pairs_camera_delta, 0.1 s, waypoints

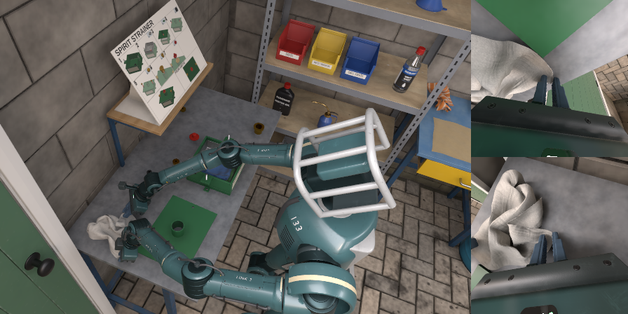R -431 220 1353, -63 61 48, -26 -75 61, 13. L -411 359 1240, -48 61 63, 17 77 -61, 12. Base. Camera 1228, 9 -64 -76

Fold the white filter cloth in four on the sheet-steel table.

R: position x=+0 y=+2 z=+4 rotation rx=+0.6 ry=+0.5 rz=-0.2 grip=-2 | L: position x=+0 y=+3 z=+2 rotation rx=-0.2 ry=+0.1 rz=-0.2 grip=-3 | base forward=+0 left=+1 turn_left=+0.0
